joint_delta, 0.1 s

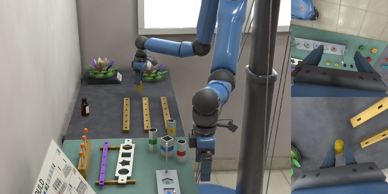R joints 20 1 94 0 -91 0, 444 -346 906, 9 -3 -100, 33 94 0, 29. L joints 70 28 80 0 -108 -70, 255 699 1029, 0 0 -100, 0 100 0, 94. Torso joints 831. Base. Camera 446 1746 1729, -2 -92 -40, -100 2 -1

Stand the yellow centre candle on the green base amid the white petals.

R503507578498413523498 B500500500
